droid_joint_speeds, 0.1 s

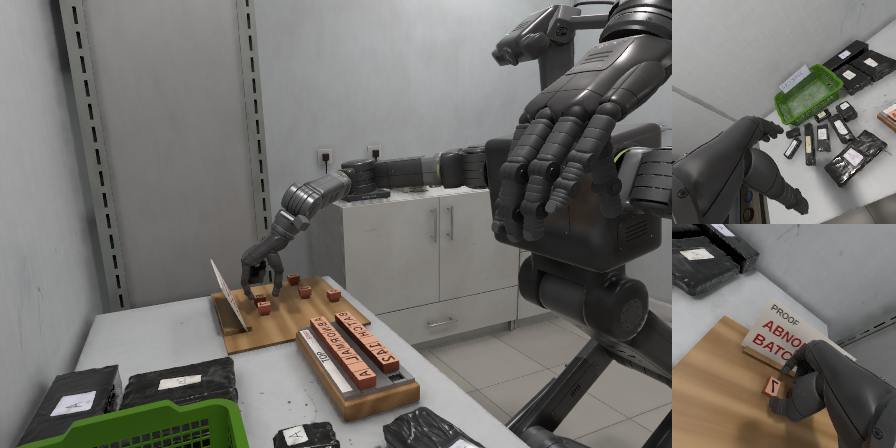R joints 92 51 -89 94 54 -65 60, 618 -273 60, 0 0 -100, 99 -15 0, 23, tips 15 20 125, 15 73 126, 7 43 74, -10 40 66, -22 39 59. L joints 120 71 -73 97 85 -92 26, 497 398 336, 0 0 -100, -100 0 0, 96, tips 15 12 123, 21 -106 124, 4 -106 125, -13 -107 122, -28 -104 102. Torso joints 182. Base. Camera 808 664 415, -36 -91 -21, -92 38 -5

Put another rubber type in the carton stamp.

[-0.19, -0.05, -0.04, -0.05, -0.18, 0.15, 0.11, 0.79, -0.001, 0.031, 0.000, 0.000, -0.029, 0.000, 0.000, 0.000, 0.000, 0.000, 0.000, 0.000, 0.000, 0.000, 0.000, 0.00, 0.00, 0.00, 0.00, 0.00, 0.00, 0.00, 0.00, 0.000, 0.000, 0.000, 0.000, 0.000, 0.000, 0.000, 0.000, 0.000, 0.000, 0.000, 0.000, 0.000, 0.000, 0.000, 0.000, 0.000, 0.000, 0.00]
